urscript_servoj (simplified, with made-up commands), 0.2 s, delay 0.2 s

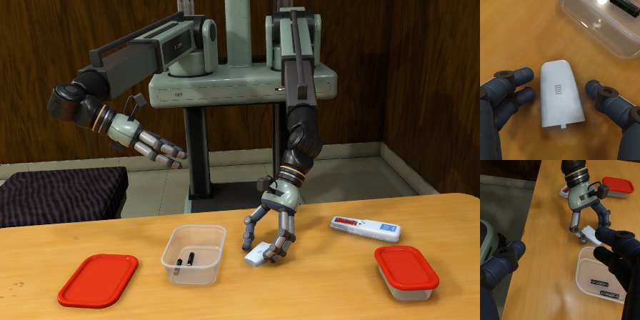R joints 21 84 216 56 -104 -26, 642 -185 196, 0 86 -52, 99 9 14, 73, tips 0 -46 146, 12 44 147, -12 44 147. L joints -7 73 201 37 -43 21, 753 -24 20, 47 -48 -74, -79 -60 -12, 54, tips 0 36 145, 12 -35 146, -12 -35 147. Torso joints 421. Camera 1558 -99 536, -93 5 -37, 7 100 -4
right: servoj([0.3622, 1.4687, 0.216, 0.9732, -1.8231, -0.4504])
right: rq_move(107)
right: set_thumb([0.000, -0.046, 0.146])
right: set_index([0.012, 0.044, 0.147])
right: set_middle([-0.012, 0.044, 0.147])
left: servoj([-0.1301, 1.2663, 0.201, 0.6446, -0.7569, 0.3723])
left: rq_move(147)
left: set_thumb([0.000, 0.036, 0.145])
left: set_index([0.012, -0.035, 0.146])
left: set_middle([-0.012, -0.035, 0.147])
set_torso([0.421])

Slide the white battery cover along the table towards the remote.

right: rq_move(106)
right: set_index([0.012, 0.045, 0.147])
right: set_middle([-0.012, 0.045, 0.147])
left: servoj([-0.1293, 1.2650, 0.201, 0.6440, -0.7557, 0.3707])
left: rq_move(196)
left: set_thumb([0.000, 0.024, 0.145])
left: set_index([0.012, -0.023, 0.146])
left: set_middle([-0.012, -0.023, 0.147])
